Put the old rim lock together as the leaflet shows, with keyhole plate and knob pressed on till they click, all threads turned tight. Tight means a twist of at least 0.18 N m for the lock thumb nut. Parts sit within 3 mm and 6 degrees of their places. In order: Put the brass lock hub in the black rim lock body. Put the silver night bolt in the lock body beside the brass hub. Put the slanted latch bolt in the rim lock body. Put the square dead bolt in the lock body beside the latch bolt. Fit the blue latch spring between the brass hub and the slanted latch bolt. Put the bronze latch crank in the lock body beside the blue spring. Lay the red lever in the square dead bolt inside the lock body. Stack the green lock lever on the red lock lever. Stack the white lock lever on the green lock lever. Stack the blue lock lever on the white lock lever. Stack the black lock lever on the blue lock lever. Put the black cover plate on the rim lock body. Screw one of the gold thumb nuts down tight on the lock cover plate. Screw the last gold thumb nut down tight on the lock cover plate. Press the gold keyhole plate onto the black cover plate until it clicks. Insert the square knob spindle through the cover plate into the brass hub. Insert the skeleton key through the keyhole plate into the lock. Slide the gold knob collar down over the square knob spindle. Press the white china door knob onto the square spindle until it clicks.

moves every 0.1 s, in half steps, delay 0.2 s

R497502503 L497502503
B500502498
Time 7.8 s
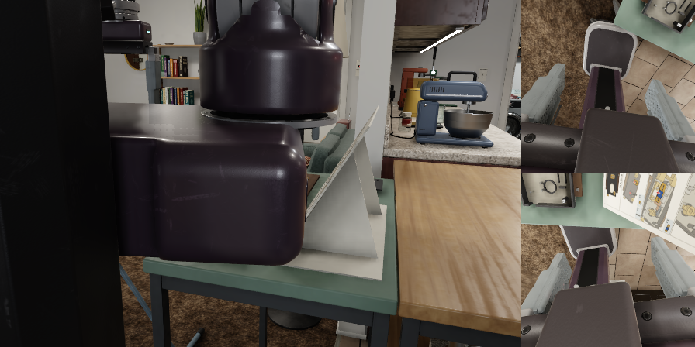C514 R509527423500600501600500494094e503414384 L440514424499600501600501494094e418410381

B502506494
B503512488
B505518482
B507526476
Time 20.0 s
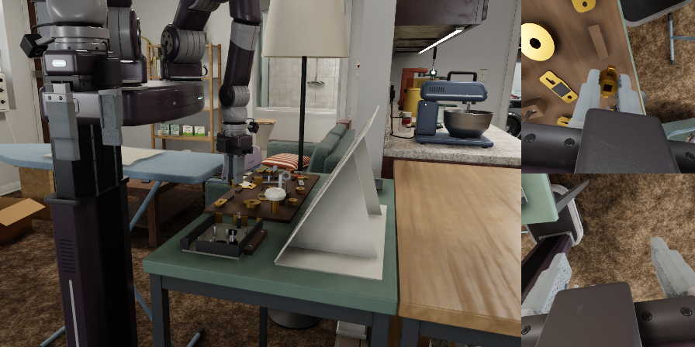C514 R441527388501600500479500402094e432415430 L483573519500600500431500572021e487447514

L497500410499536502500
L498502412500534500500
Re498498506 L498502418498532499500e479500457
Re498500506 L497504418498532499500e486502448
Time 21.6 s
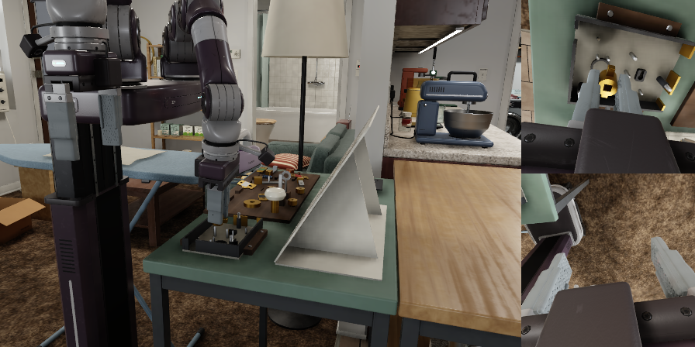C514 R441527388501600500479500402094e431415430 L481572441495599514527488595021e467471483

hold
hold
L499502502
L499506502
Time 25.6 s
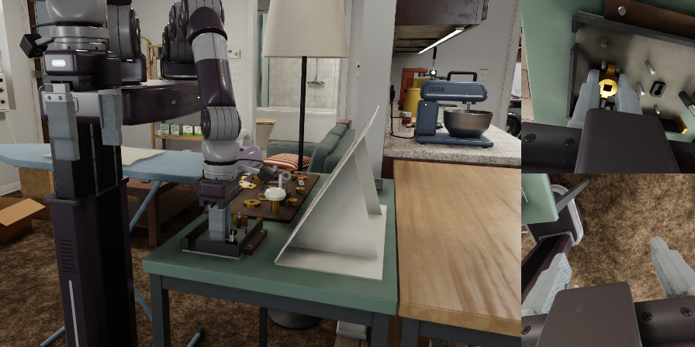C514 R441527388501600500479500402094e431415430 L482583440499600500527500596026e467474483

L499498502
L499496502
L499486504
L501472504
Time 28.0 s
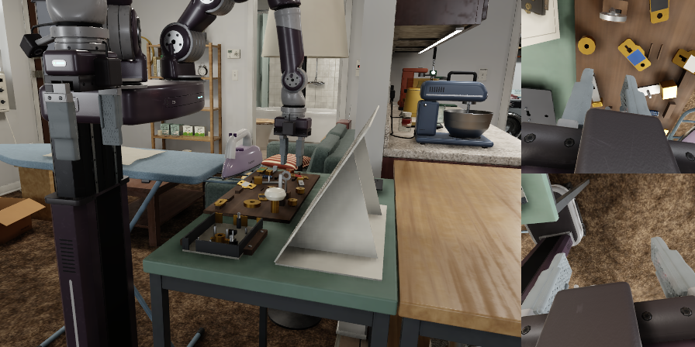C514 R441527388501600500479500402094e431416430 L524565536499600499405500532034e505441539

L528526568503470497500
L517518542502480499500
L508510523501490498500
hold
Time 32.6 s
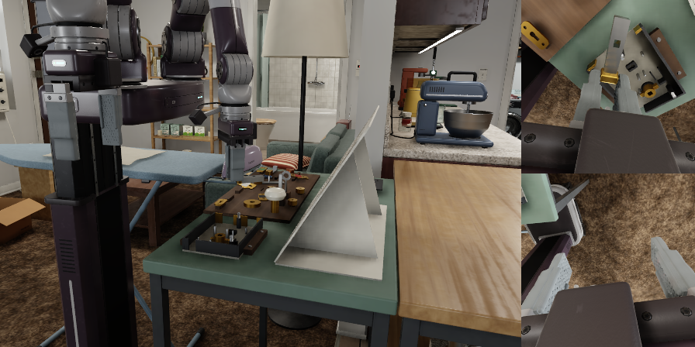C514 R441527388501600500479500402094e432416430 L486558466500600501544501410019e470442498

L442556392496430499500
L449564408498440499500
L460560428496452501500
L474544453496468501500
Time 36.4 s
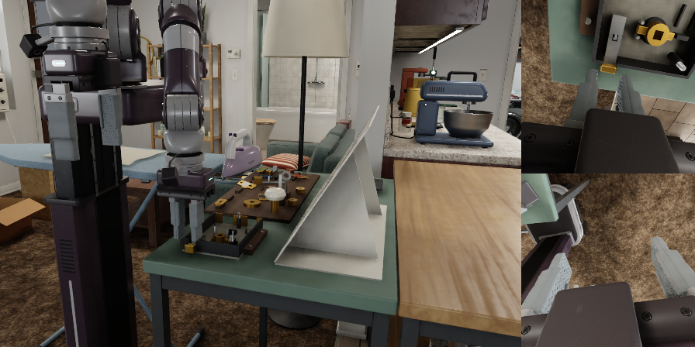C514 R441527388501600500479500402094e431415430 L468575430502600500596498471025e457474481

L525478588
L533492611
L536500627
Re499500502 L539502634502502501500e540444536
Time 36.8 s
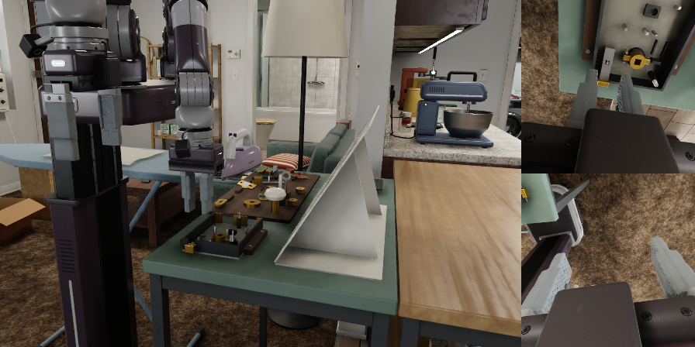C514 R441527388501600500479500402094e432415430 L472567444502600499596498471025e459458486

L539502634
L539502634
L538502636
L539502634
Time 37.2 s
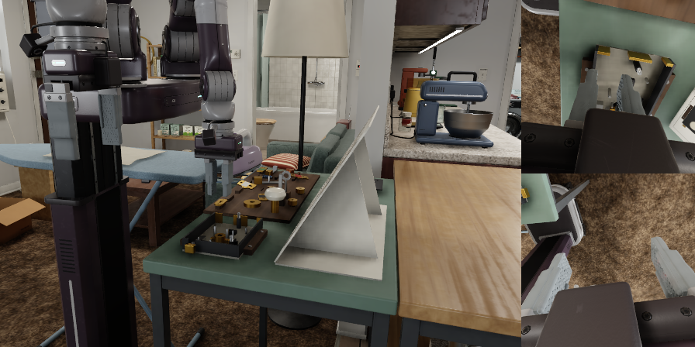C514 R441527388501600500479500402094e431416430 L480567471501600499595499470025e468447494

L539502634
Re500498500 L537502633502502501500e544490587
Re501498498 L537502633e531494609
L539502632
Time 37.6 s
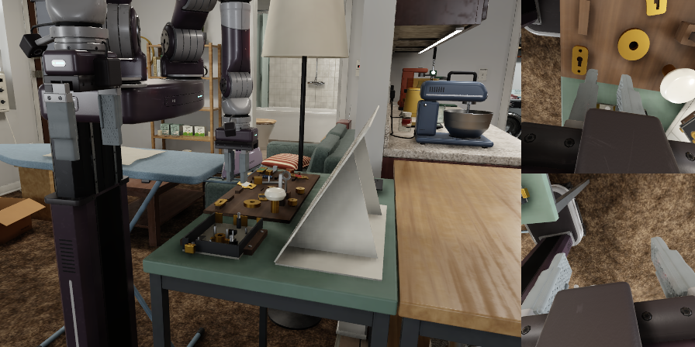C514 R441527388501600500479500402094e431416430 L488567499501600499595499470025e479442505

L539500632
L537500631
L539500632502502499500
L539502632
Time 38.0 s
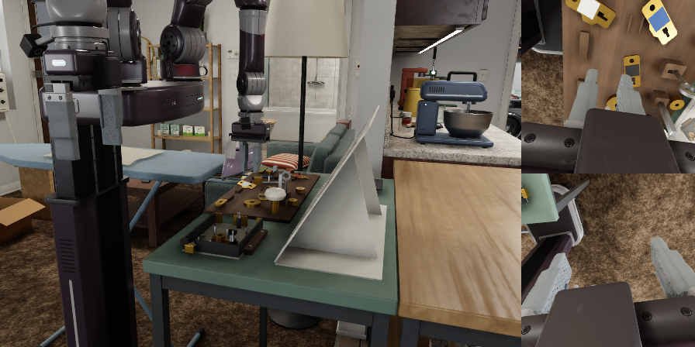C514 R441527388501600500479500402094e431415430 L495567527500600499595500469025e487442528

L541502632
L541500632
L539500632502500501500
L536506621
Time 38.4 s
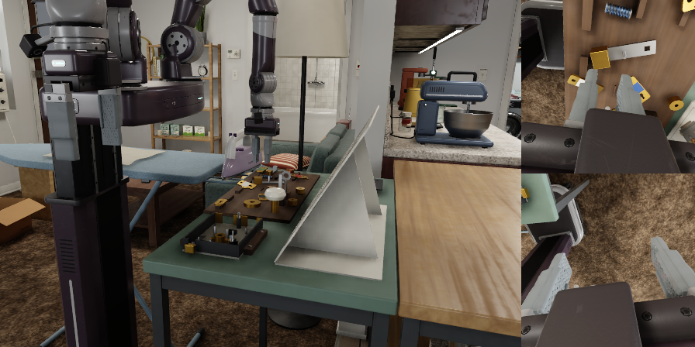C514 R441527388501600500479500402094e431416430 L503567554500600499595499468025e494442552

L531516601
L524520576504502499500
L515522548
L509516526
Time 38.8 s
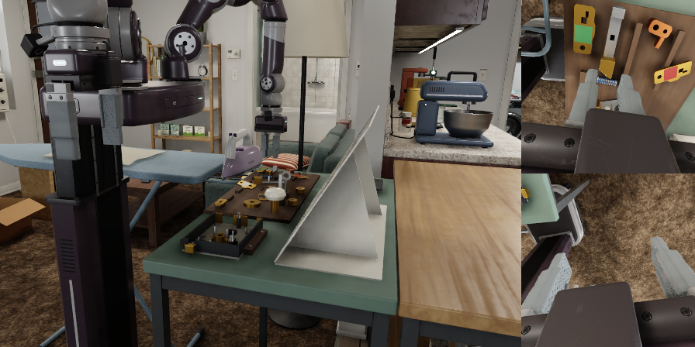C514 R441527389501600500479500402094e431416430 L509569577499600498595500468025e502443574

hold
L501504502
hold
L499502502
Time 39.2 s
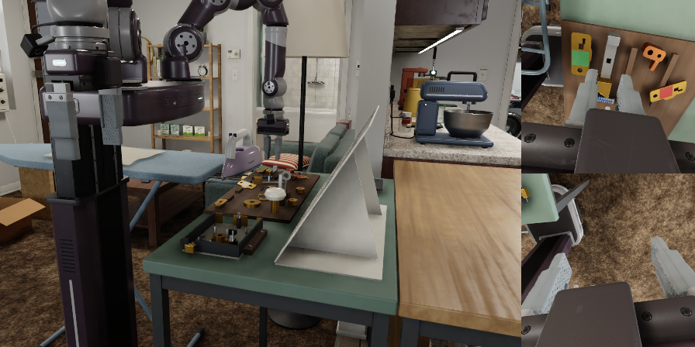C514 R441527388501600500479500402094e432416430 L511572582500600500594500467025e503446579

L498502501500500500494
L496506501
L496514501
L498524501
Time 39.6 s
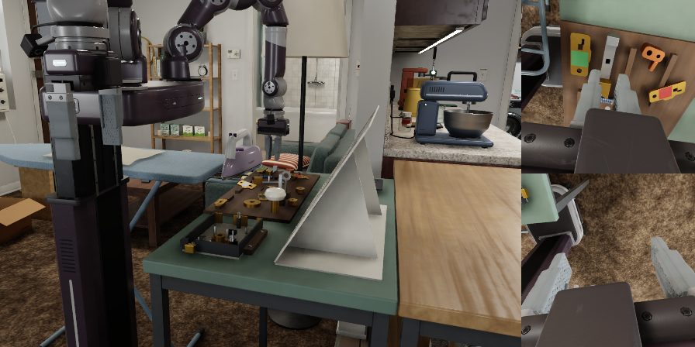C514 R441527388501600500479500402094e432416430 L511572582500600500594500467019e503446579

L498532501
L498540499
L498540499
L498536501
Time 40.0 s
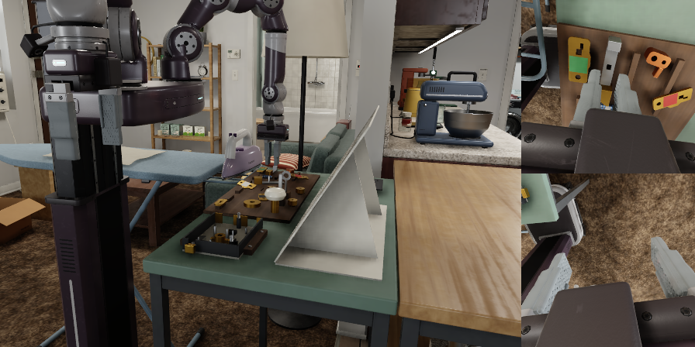C514 R441527388501600500479500402094e432416430 L510577582499600500594500467019e503450579

L498526501
L500516500
L500508500
hold
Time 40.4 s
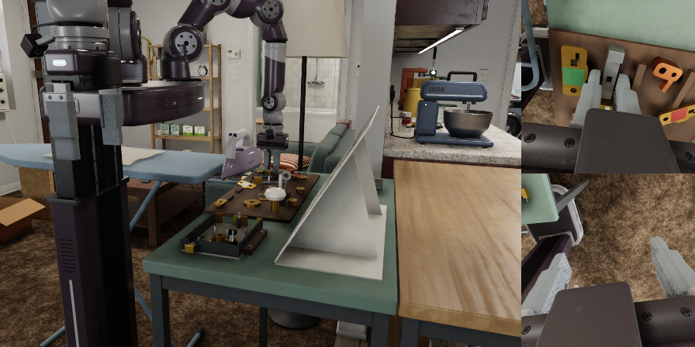C514 R441527388501600500479500402094e432416430 L510584582499600500594500467019e503458579

hold
hold
L499502502500500500481
hold
hold
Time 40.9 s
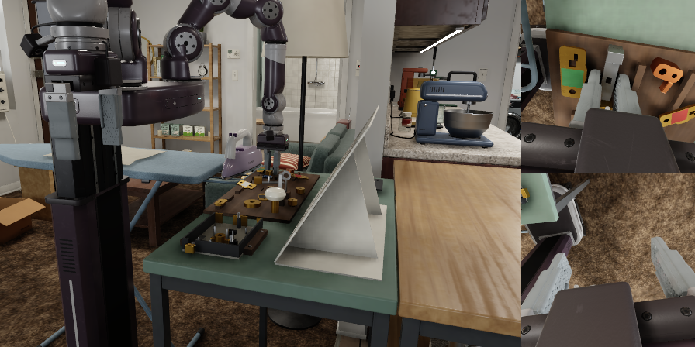C514 R441527388501600500479500402094e432416430 L510584582500600500594500467019e503458579

hold
hold
hold
hold
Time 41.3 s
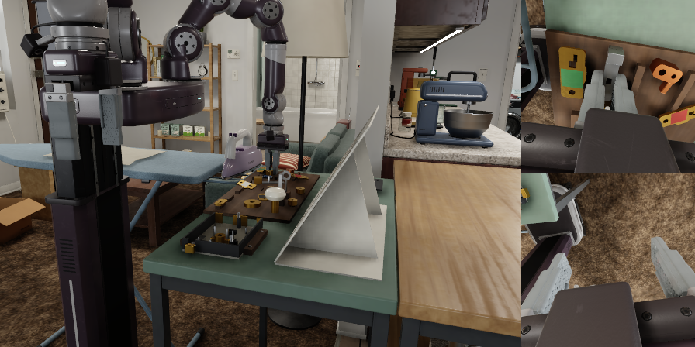C514 R441527388501600500479500402094e432416430 L511584582500600500594500467013e503458579

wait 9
Le494496498
Le472500490
Le496496499
L498500499e496494499
Re499498502 L498492499e434498477
L499476498500502500500
L496448478496508499500
L496424462494522498500
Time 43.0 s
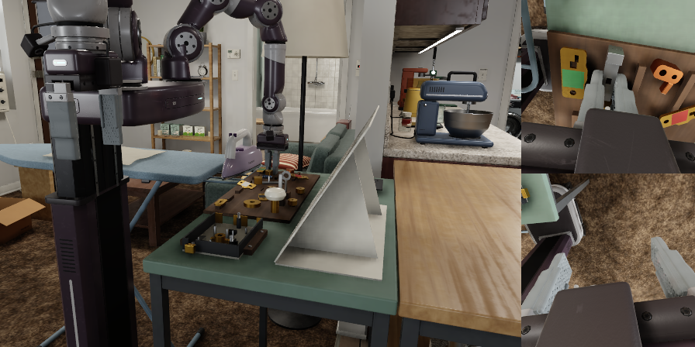C514 R441527388501600500479500402094e432415429 L511584583500600502594501467013e501459578

L491418443498540501500
L490422420499558502500
L485440394500578500500
L482462374498592501500
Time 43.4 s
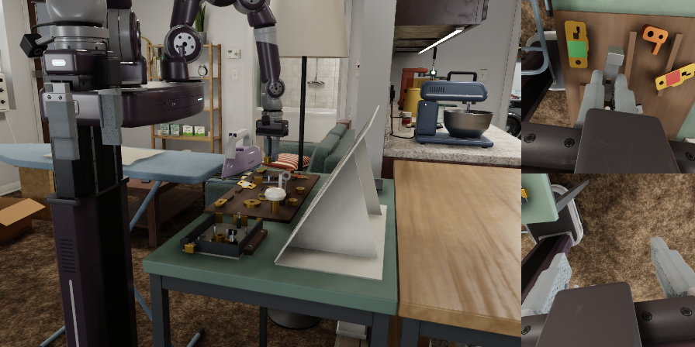C514 R441527388501600500479500402094e432415430 L510570576500600500588500453013e490447570

L480484365498598501500
L481496363498598501500
L481500363496600501500
L479502363495600503500
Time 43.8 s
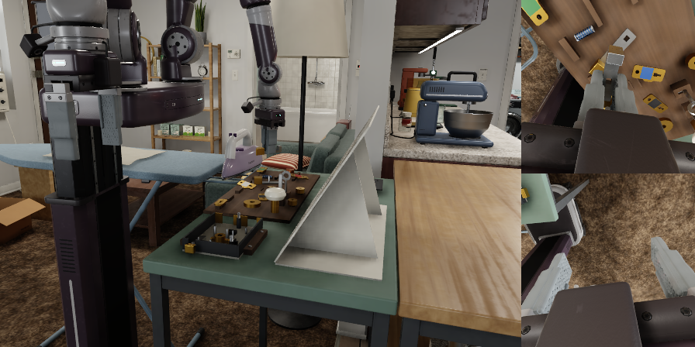C514 R441527388501600500479500402094e432415430 L507560551500600502544501410013e484438552

L479502363497600503500
L481500363498600501500
L481500363496600501500
L479500363496600501500
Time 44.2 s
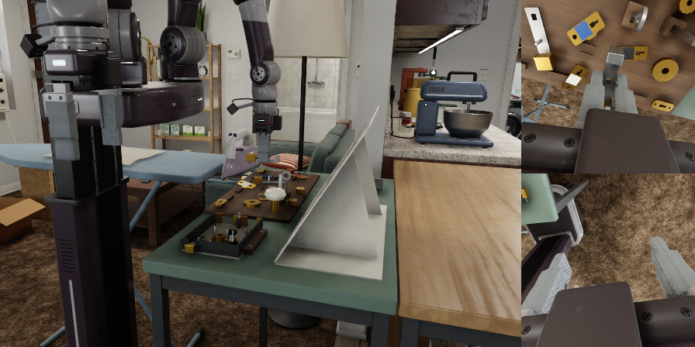C514 R441527388501600500479500402094e432415430 L503560522500600502473502404013e480440534

L480502361498600501500
L481502363498600501500
L483508364498598501500
L483518372498594499500
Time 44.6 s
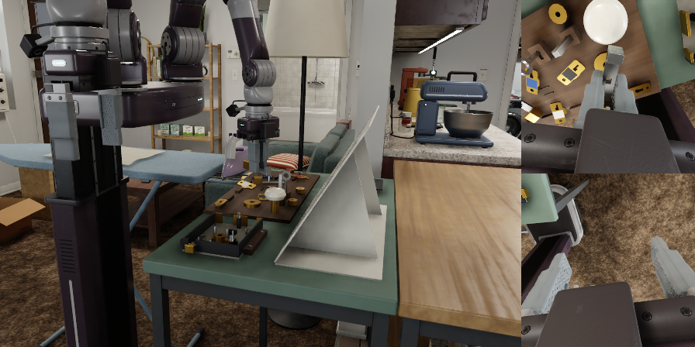C514 R441527388501600500479500402094e432415430 L500560492500600502416501446013e476444518

L484538389498582499500
L487554413496564499500
L493564444496542499500
L496560470496522499500
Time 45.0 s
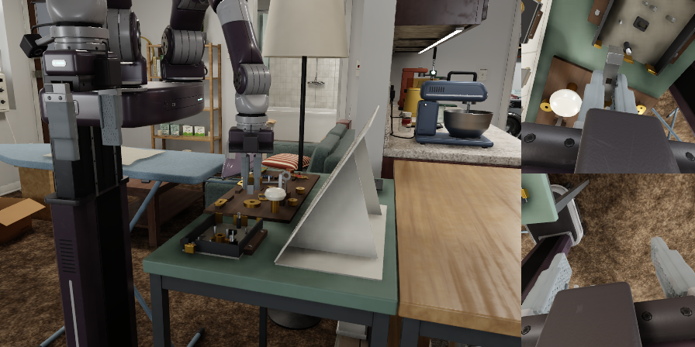C514 R441527388501600500479500402094e432415430 L496564466500600502400500509013e473455504

L497544489498510499500
L499524498
L499510502
hold
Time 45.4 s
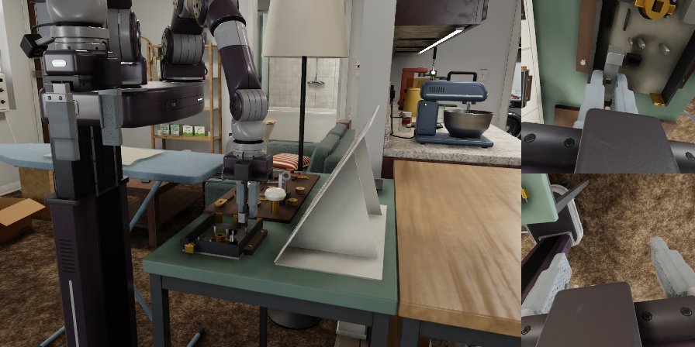C514 R441527388501600500479500402094e432415430 L495577457500600501405500530013e474468497

hold
hold
L499504502
L497506503501500498500
L497508503
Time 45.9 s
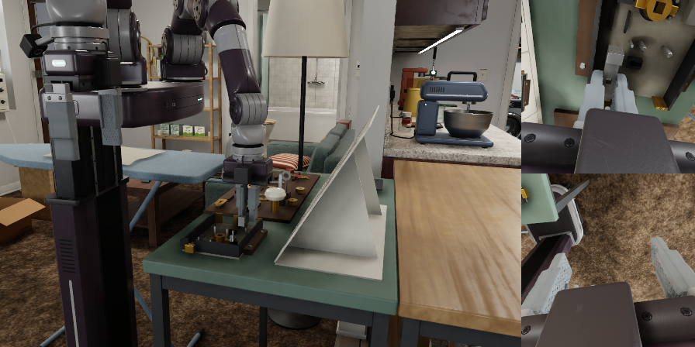C514 R441527388501600500479500402094e432415430 L495577457501600501405500530013e474468497

L498510501
L498510501
L499510502
L499512502
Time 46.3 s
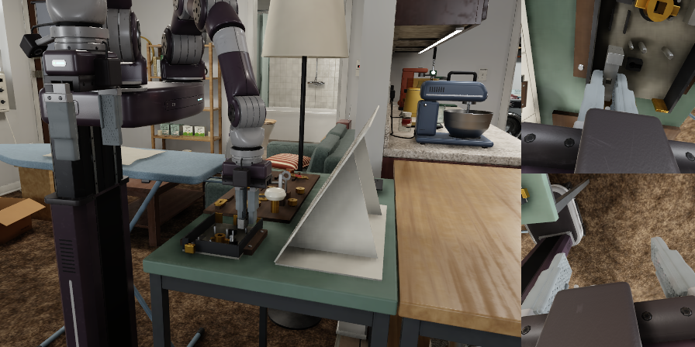C514 R441527388501600500479500402094e432415430 L495579458501600501405501530013e474469496

L499512502
L499510502
L499510502
L499512504
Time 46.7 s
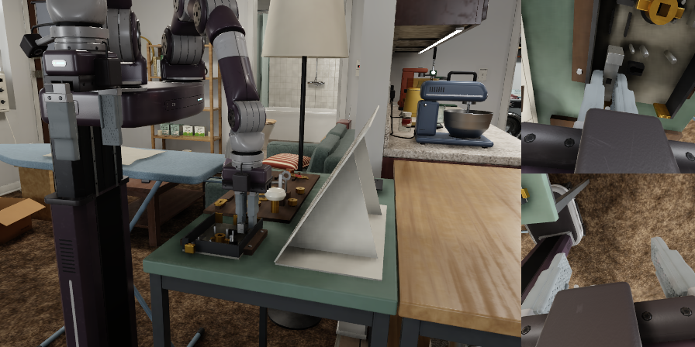C514 R441527388501600500479500402094e432415430 L495581457501600501405501530013e474471496

L499512504
L499510502
L500510500
L499508502
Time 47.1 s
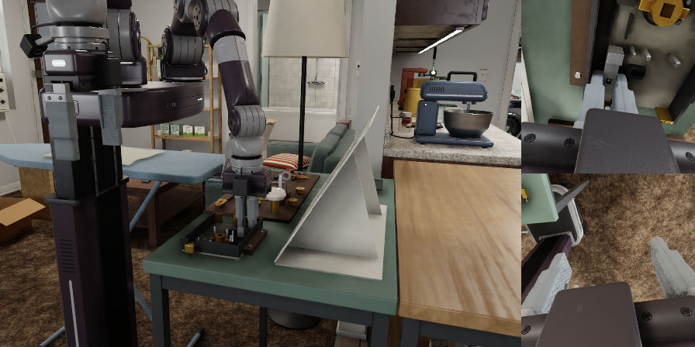C514 R441527388501600500479500402094e432415430 L495584458501600501405501530013e474473496

hold
hold
L498502501502500501510
L498502501502500501503
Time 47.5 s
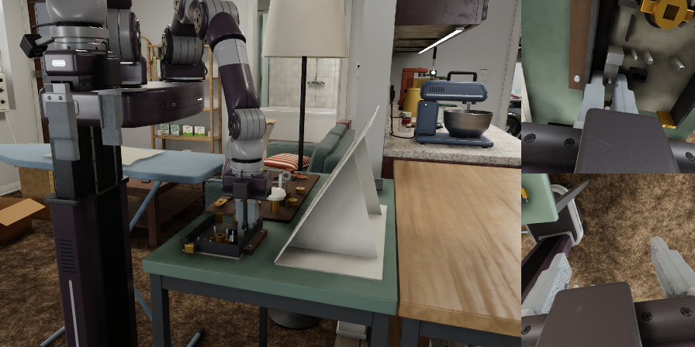C514 R441527388501600500479500402094e432415430 L495585458501600501405501530013e474474495

L498498501
L498490501
L499476502
L499454504
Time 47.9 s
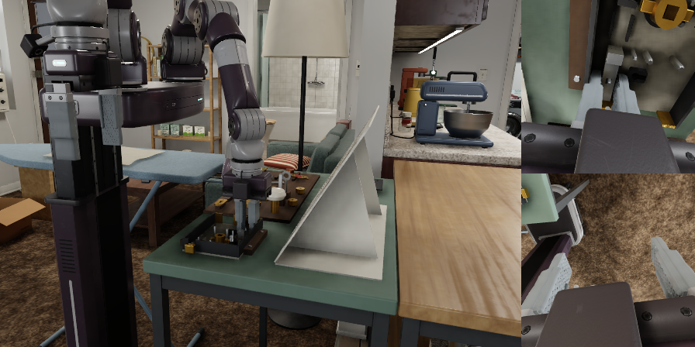C514 R441527388501600500479500402094e432415430 L495585457501600502405501530016e474474495

L500434506500498500500
Re500498500 L500432515500492500500e491442524
L502442530500484500500
L504464557500470500500
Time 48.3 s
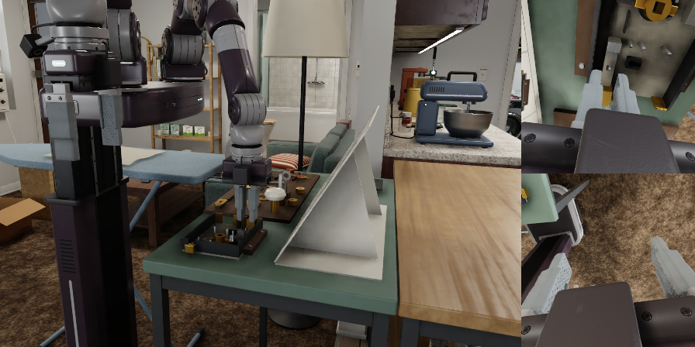C514 R441527388501600500479500402094e432415430 L495575458501600501404501529016e473466497

L507484585500452500500
L509496613500436500500
L511500630500428500500
R499500504 L512502639500424500500
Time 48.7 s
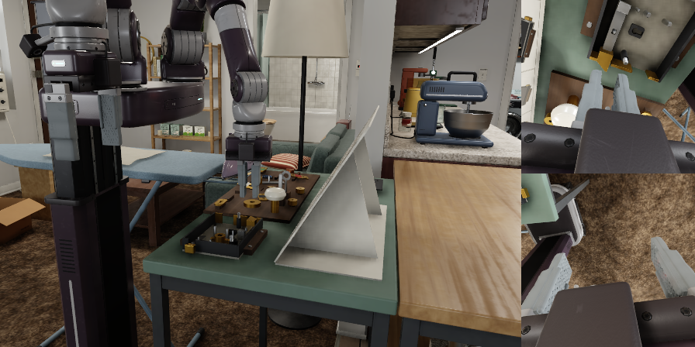C514 R441527388501600500479500402094e432415430 L496567468501600501400501508016e473455505

L512502641502420501500
L512502641502420501500
L510502640502420501500
L510502640502420501500
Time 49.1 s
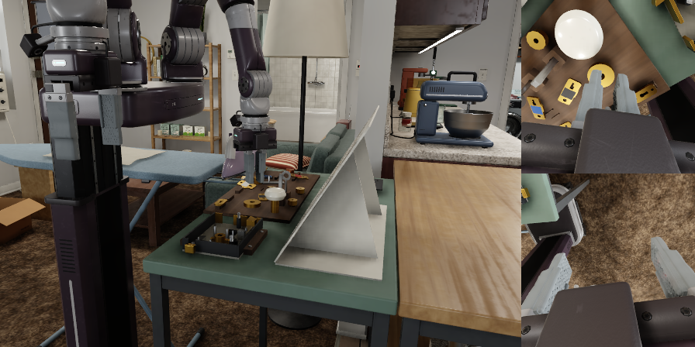C514 R441527388501600500479500402094e432415430 L498566496501600500411501455016e477448519

L512502641502420501500
L512504639502422501500
Re499498502 L510506632502426501500e511494584
L509512613502436499500
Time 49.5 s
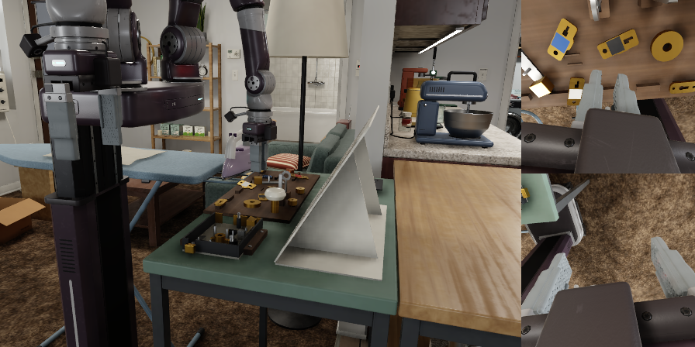C514 R441527388501600500479500402094e432415429 L501566525500600499450499413016e482443536

L506520589502450499500
L502524559502468501500
L503522534502482501500
L502514515502492499500
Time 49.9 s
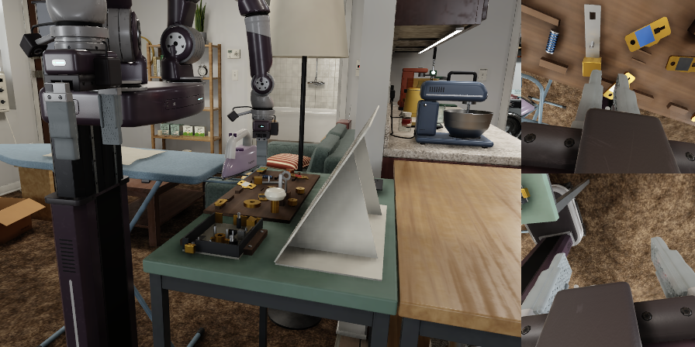C514 R441527388501600500479500402094e432415429 L502568549500600499495499400016e486444551

hold
hold
L499504502500500500523
L500508500
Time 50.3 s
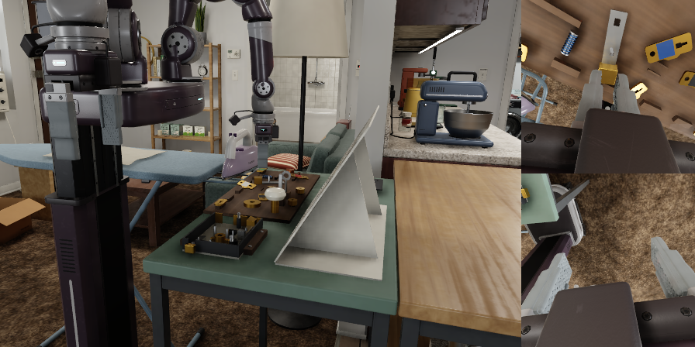C514 R441527388501600500479500402094e432415429 L503571553500600500503500400016e488447554

L500516500
L499524502
Re499498502 L501530502e504522499
Re500498500 L499534502e498528499
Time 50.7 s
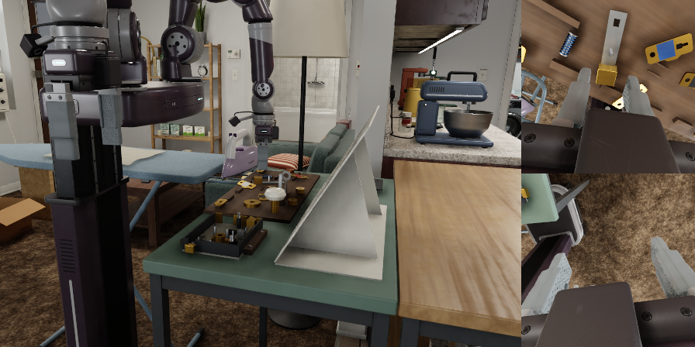C514 R441527388501600500479500402094e432415429 L503572553500600500503500400039e489448554

Re500496500 L498532501e498526499
L498526501e502518499
L499518502e507510498
L499512502e503504497
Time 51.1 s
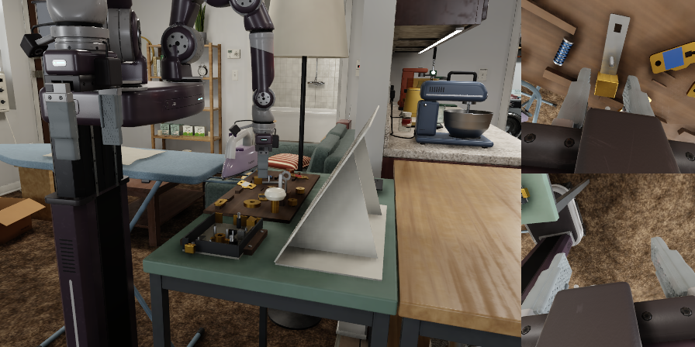C514 R441527388501600500479500402094e432415429 L503579553500600500503500400039e490454554

Le501498498
hold
hold
hold
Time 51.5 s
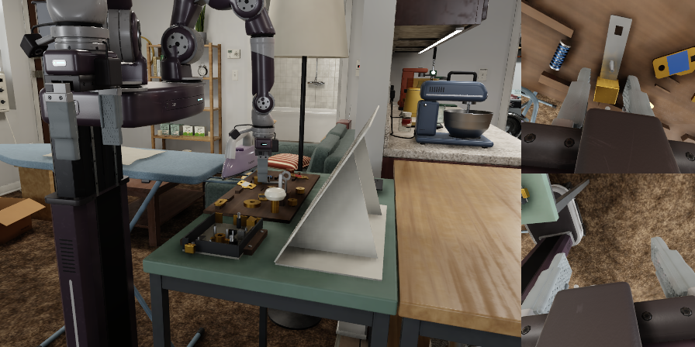C514 R441527388501600500479500402094e432415429 L503581553500600500503500400039e491456553

L499502502500500500460
hold
hold
hold
L499498502
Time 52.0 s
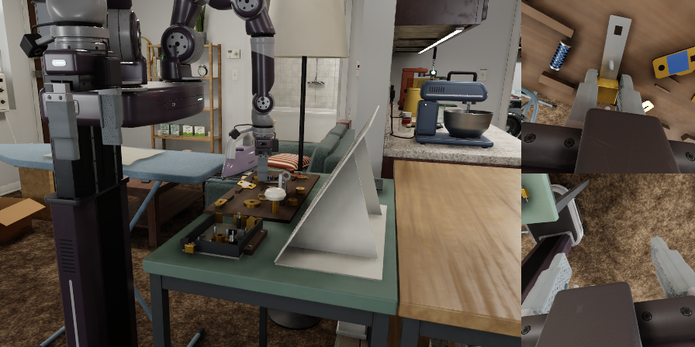C514 R441527388501600500479500402094e432415429 L503581553500600500503500400025e491456553

L499490502
L499472498500502500500e480468498
L497450489500508500500
L492436471500518500500
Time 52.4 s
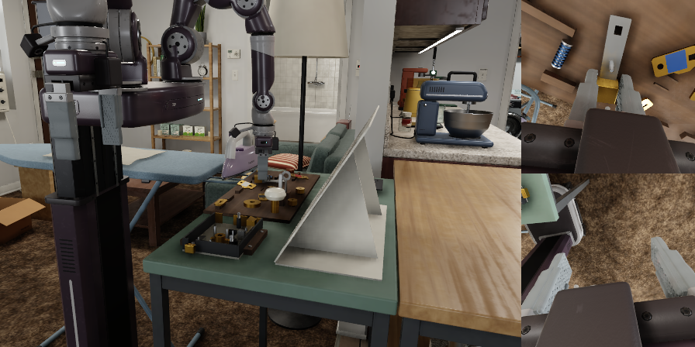C514 R441527388501600500479500402094e432415429 L503579553500600500503500400025e491455553

L486438448500534500500
L479454421499550502500
L473474397499566502500
L470490381498576501500
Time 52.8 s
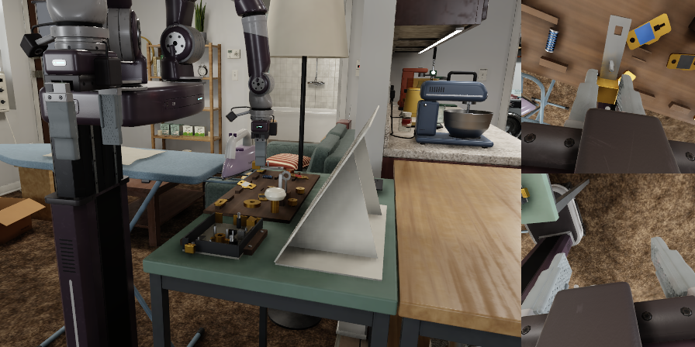C514 R441527388501600500479500402094e432415429 L501566544501600501485501401025e483444550

L467498374498580501500
L466500372497580503500
L466502372497582503500
L466502372497582503500
